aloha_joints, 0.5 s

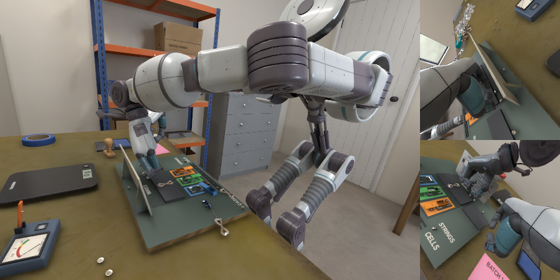R joints 98 67 -66 124 -119 62 -147, 679 -234 72, 0 0 -100, 91 42 0, 3, tips 24 41 133, 27 75 136, 9 54 93. L joints 131 6 -109 74 99 -107 147, 744 -57 43, -29 -10 -95, -5 -99 12, 3, tips 24 -42 133, 27 -75 135, 9 -54 93. Torso joints 289. Base. Camera 918 526 357, -53 -79 -31, -84 53 9
[2.291, 0.102, -1.904, 1.296, 1.729, -1.874, 2.564, 0.02, 0.024, -0.042, 0.133, 0.027, -0.075, 0.135, 0.009, -0.054, 0.093, 1.713, 1.169, -1.158, 2.159, -2.081, 1.085, -2.560, 0.02, 0.024, 0.041, 0.133, 0.027, 0.075, 0.136, 0.009, 0.054, 0.093, 0.289, 0.000, 0.000, 0.000]

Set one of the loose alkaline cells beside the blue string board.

[2.260, 0.092, -1.910, 1.260, 1.716, -1.861, 2.573, 0.02, 0.024, -0.042, 0.133, 0.027, -0.075, 0.135, 0.009, -0.054, 0.093, 1.713, 1.169, -1.158, 2.159, -2.081, 1.085, -2.560, 0.02, 0.024, 0.042, 0.133, 0.027, 0.075, 0.136, 0.008, 0.054, 0.093, 0.289, 0.000, 0.000, 0.000]
